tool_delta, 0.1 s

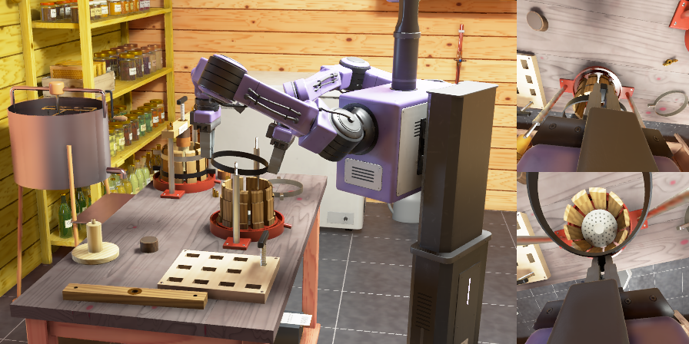R 44 531 1830, -27 96 7, 24 0 97, 11. L -140 502 1875, -3 100 1, 24 0 97, 11. Base. Camera 712, 0 28 96, 100 0 0

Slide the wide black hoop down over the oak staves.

R474500515501486494489 L480490548500484494489 B500500500
